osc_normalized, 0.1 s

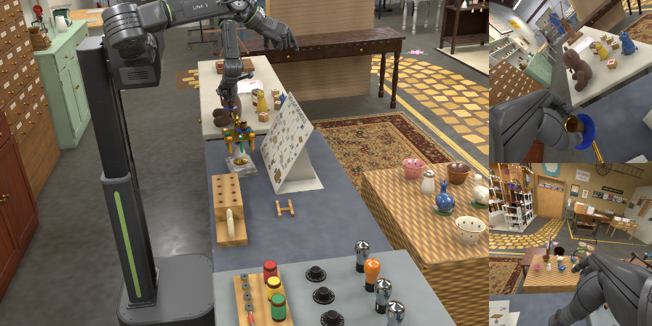R 502 -360 623, 21 44 -87, 90 -44 0, 53, tips 12 -5 104, 12 84 105, 5 37 62, -8 34 55, -18 33 50. L 368 229 262, 0 0 -100, 27 -96 0, 22, tips 12 -22 104, 20 -56 105, 6 -57 105, -9 -36 47, -18 -35 43. Base. Camera 291 -1701 961, 5 89 -46, 99 -9 -7

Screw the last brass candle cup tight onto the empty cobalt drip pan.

[0.000, 0.000, 0.000, 0.000, 0.000, 0.000, -0.31, 0.000, 0.000, 0.000, 0.000, 0.000, 0.000, 0.000, 0.000, 0.000, 0.000, 0.000, 0.000, 0.000, 0.000, 0.000, 0.003, 0.000, 0.000, -0.006, -0.001, 0.042, 0.81, -0.003, 0.063, 0.019, 0.006, -0.038, 0.011, -0.003, -0.031, 0.010, 0.000, 0.000, 0.000, 0.000, 0.000, 0.000, 0.000, 0.000, 0.000]
